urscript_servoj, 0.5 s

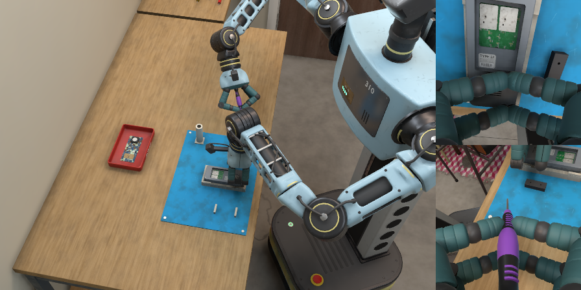R joints 53 90 -71 126 -53 52 -154, 349 -188 81, 1 75 -66, 98 -13 -13, 3, tips 18 -10 107, 19 9 108, -19 5 109, -19 -4 109. L joints 62 10 -75 93 62 -99 145, 412 -35 17, 2 -1 -100, -38 -92 0, 0, tips 19 5 107, 19 -7 107, -19 -5 107, -19 5 106. Torso joints 653. Base. Camera 707 680 1135, -19 -59 -79, -95 31 0
servoj([0.9217, 1.5668, -1.2395, 2.2040, -0.9281, 0.9030, -2.6937]) # right
rq_move(248) # right
set_thumb([0.018, -0.010, 0.107]) # right
set_index([0.019, 0.009, 0.108]) # right
set_middle([-0.019, 0.005, 0.109]) # right
set_ring([-0.019, -0.004, 0.109]) # right
servoj([1.0888, 0.1754, -1.3126, 1.6268, 1.0857, -1.7318, 2.5254]) # left
rq_move(255) # left
set_thumb([0.019, 0.005, 0.107]) # left
set_index([0.019, -0.007, 0.107]) # left
set_middle([-0.019, -0.005, 0.107]) # left
set_ring([-0.019, 0.005, 0.106]) # left
set_torso([0.653])
set_base([0.000, 0.000, 0.0000])

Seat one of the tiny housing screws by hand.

servoj([0.9235, 1.5653, -1.2378, 2.2025, -0.9276, 0.9064, -2.6906]) # right
rq_move(255) # right
set_thumb([0.017, 0.000, 0.098]) # right
set_index([0.027, -0.006, 0.093]) # right
set_middle([-0.019, -0.013, 0.092]) # right
set_ring([-0.019, 0.014, 0.092]) # right
servoj([1.0907, 0.1483, -1.3083, 1.5610, 1.1211, -1.7535, 2.4955]) # left
set_thumb([0.019, 0.003, 0.107]) # left
set_index([0.019, -0.003, 0.106]) # left
set_middle([-0.019, -0.002, 0.106]) # left
set_ring([-0.019, 0.003, 0.107]) # left
